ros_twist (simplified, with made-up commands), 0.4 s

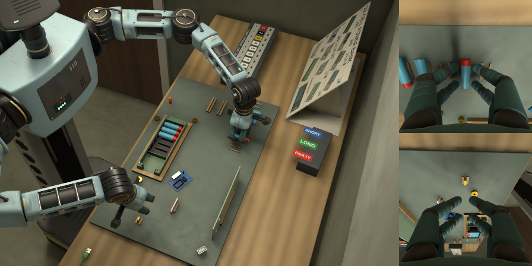R 457 -158 104, -5 31 -95, -99 -14 1, 12, tips 19 -14 131, 19 14 131, -19 14 131, -19 -14 131. L 590 245 41, -1 0 -100, 11 -99 0, 23, tips 19 19 130, 19 -20 131, -19 -20 130, -19 19 131. Base. Camera 890 -574 1199, -29 52 -80, 87 49 0

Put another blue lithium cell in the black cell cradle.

right_twist: {linear: {x: 0.000, y: 0.000, z: 0.000}, angular: {x: 0.00, y: 0.00, z: 0.00}}
right_gripper: {position: 0.012}
right_thumb: {thumb_x: 0.000, thumb_y: 0.000, thumb_z: 0.000}
right_index: {index_x: 0.000, index_y: 0.000, index_z: 0.000}
right_middle: {middle_x: 0.000, middle_y: 0.000, middle_z: 0.000}
right_ring: {ring_x: 0.000, ring_y: 0.000, ring_z: 0.000}
left_twist: {linear: {x: -0.002, y: 0.001, z: -0.011}, angular: {x: 0.01, y: -0.01, z: -0.02}}
left_gripper: {position: 0.023}
left_thumb: {thumb_x: 0.000, thumb_y: 0.000, thumb_z: 0.000}
left_index: {index_x: 0.000, index_y: 0.000, index_z: 0.000}
left_middle: {middle_x: 0.000, middle_y: 0.000, middle_z: 0.000}
left_ring: {ring_x: 0.000, ring_y: 0.000, ring_z: 0.000}
cmd_vel: {linear: {x: 0.000, y: 0.000}, angular: {z: 0.000}}
